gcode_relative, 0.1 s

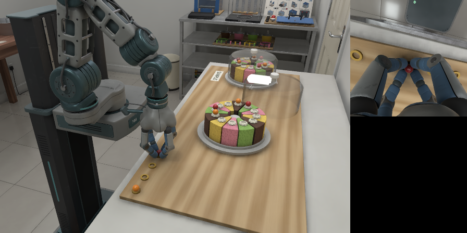R 327 -156 32, 0 0 -100, 52 85 0, 16, tips 0 -16 158, 18 0 158, 0 19 158, -18 0 157. Base. Camera 622 -848 574, -29 82 -49, 94 33 0

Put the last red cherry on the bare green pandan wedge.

G91 G1 X0.0 Y0.0 Z0.0 A0.0 B0.0 C0.0 S1.5
M100 (thumb) 0.0 2.1 -0.3
M100 (middle) 0.0 1.1 -0.6
